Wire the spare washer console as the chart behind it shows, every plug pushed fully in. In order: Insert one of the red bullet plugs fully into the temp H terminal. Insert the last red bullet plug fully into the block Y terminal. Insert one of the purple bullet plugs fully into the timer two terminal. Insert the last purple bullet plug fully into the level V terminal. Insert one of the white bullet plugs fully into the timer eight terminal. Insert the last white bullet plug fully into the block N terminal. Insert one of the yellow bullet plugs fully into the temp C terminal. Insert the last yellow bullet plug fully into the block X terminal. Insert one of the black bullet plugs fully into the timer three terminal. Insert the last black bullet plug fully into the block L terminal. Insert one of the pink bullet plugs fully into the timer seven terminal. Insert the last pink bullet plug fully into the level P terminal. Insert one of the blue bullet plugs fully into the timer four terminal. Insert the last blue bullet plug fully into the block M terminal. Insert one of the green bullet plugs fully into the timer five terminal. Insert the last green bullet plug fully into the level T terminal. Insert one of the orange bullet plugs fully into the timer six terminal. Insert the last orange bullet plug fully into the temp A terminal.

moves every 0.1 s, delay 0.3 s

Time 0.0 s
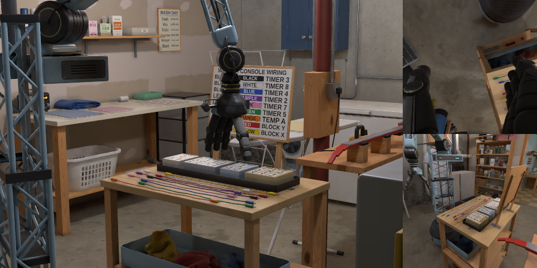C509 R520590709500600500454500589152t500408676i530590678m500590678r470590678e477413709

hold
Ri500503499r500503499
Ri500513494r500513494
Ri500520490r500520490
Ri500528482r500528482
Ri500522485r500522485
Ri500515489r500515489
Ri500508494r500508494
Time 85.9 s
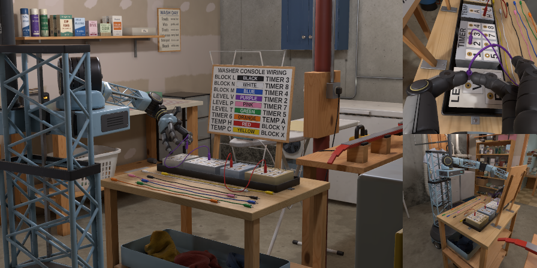C509 R479626924558562447436495424003t500484659i530588679m500511662r470588679e367552876

hold
R496504504497500498500e504517499
R493509506495500496500e505529497
R493513505495500497500t500514491i500501500m500478486r500501500e506527497
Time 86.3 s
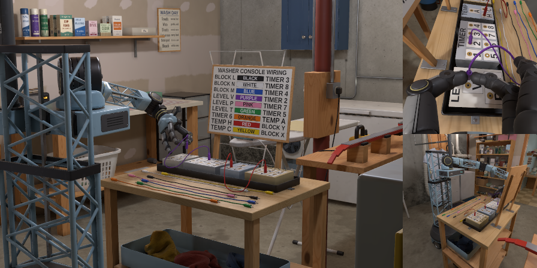C509 R479626924558562447436495424003t500484659i530593677m500511662r470593677e367552876

R497510502
R500506499t500513492m500480487
R500506499
R500505500
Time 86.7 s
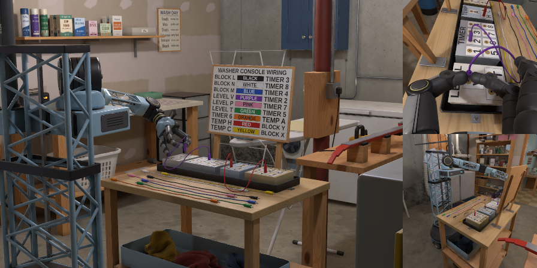C509 R477629926560557444435493424003t500484659i530594677m500511662r470594676e368560875

R500504500
R500503499
R500503499
R500503500
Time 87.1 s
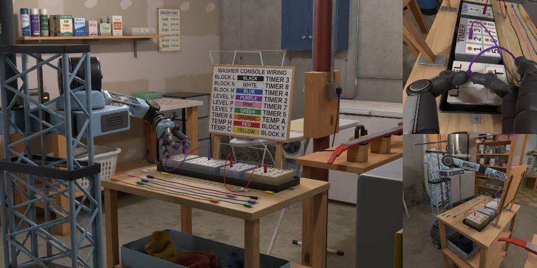C509 R477631926560557444435493424003t500484659i530594677m500511662r470594677e369562875

R500504500t500515490m500476484
R500505500499500501500t500517488m500473481
R500507499t500519487m500470478
R500509499499500501500t500521485m500467475
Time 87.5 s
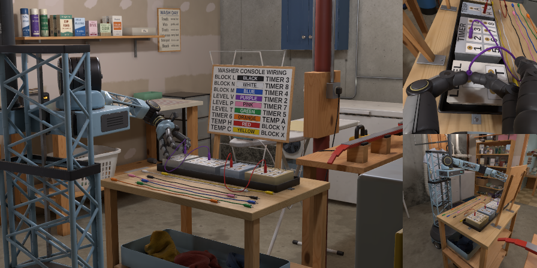C509 R477632926560557444436492424003t500485659i530594677m500511662r470594676e369562875

R499510499t500523483m500465471
R499510499t500524482m500463469
hold
hold
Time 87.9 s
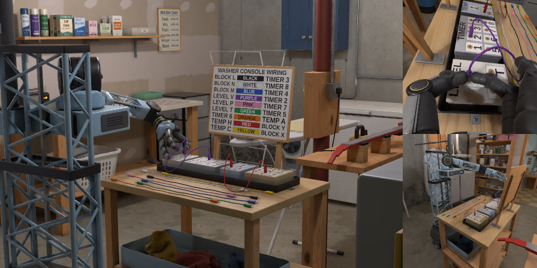C509 R477633926559557442436489424003t500485659i530594677m500511662r470594676e371563875

R499507499t500522484i500503498m500466473r500503499
R499505499t500512491i500515492m500480485r500514493
R499502499t500501497i500517491m500499495r500526484
R499499498502500500500t500496499i500521487m500506498
R501494497t500496499i500516489m500507499r500518486
R503489496502500501500t500495500i500512490m500507500
